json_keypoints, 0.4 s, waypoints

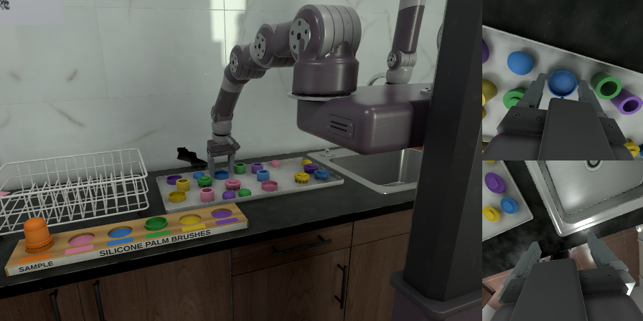R 327 -245 200, 12 -3 -99, -21 -98 0, 94. L 622 239 30, 16 1 -99, 9 -100 0, 67. Base. Camera -492 554 451, 89 -32 -31, -34 -94 -2
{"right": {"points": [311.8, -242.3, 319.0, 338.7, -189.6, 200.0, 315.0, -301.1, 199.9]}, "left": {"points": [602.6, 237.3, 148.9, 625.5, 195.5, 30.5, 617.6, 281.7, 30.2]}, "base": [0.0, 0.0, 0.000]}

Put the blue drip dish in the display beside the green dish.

{"right": {"points": [312.1, -242.1, 318.9, 338.9, -189.6, 199.8, 315.2, -301.1, 199.9]}, "left": {"points": [602.1, 237.5, 150.6, 624.2, 202.3, 32.3, 617.6, 275.3, 32.0]}, "base": [0.1, 0.1, 0.000]}
